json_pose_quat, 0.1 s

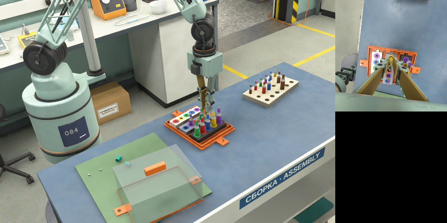R 485 477 89, 0 0 -100, 99 10 0, 15. Base. Camera 1498 -285 930, -72 41 -56, 54 83 -9
{"arm": {"position": [0.485, 0.477, 0.089], "rotation": [0.001, 0.669, 0.743, 0.001], "gripper": 0.015}, "base": [0.000, 0.000, 0.000]}

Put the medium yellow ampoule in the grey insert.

{"arm": {"position": [0.485, 0.477, 0.083], "rotation": [0.001, 0.670, 0.743, 0.001], "gripper": 0.011}}
